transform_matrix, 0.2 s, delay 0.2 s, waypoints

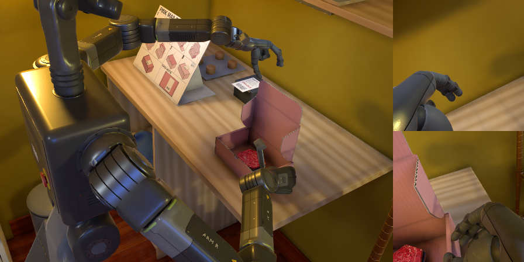R 524 -106 981, 32 72 -62, 91 -41 0, 20, tips 19 29 124, 21 64 126, 3 64 126, -13 65 121, -28 67 110. L 690 162 1166, 31 -31 -90, -94 2 -34, 70, tips 15 -4 125, 24 -89 126, 7 -89 126, -10 -40 66, -21 -40 59. Base. Camera -185 -773 1797, 44 69 -58, 86 -51 4
right matrix: 0.255 0.911 0.325 0.524 0.564 -0.413 0.716 -0.106 0.786 0.001 -0.618 0.981; gripper: 0.020; thumb: 0.019 0.029 0.124; index: 0.021 0.064 0.126; middle: 0.003 0.064 0.126; ring: -0.013 0.065 0.121; little: -0.028 0.067 0.110
left matrix: -0.118 -0.942 0.315 0.690 -0.952 0.017 -0.306 0.162 0.283 -0.336 -0.898 1.166; gripper: 0.070; thumb: 0.015 -0.004 0.125; index: 0.024 -0.089 0.126; middle: 0.007 -0.089 0.126; ring: -0.010 -0.040 0.066; little: -0.021 -0.040 0.059
base: 0.000 0.000 0.000

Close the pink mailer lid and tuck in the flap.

right matrix: 0.263 0.912 0.315 0.521 0.586 -0.411 0.699 -0.107 0.766 0.001 -0.642 0.963; gripper: 0.031; thumb: -0.007 0.019 0.122; little: -0.027 0.066 0.110
left matrix: -0.179 -0.914 0.363 0.688 -0.984 0.160 -0.083 0.081 0.018 -0.372 -0.928 1.176; index: 0.024 -0.090 0.126; little: -0.022 -0.040 0.059
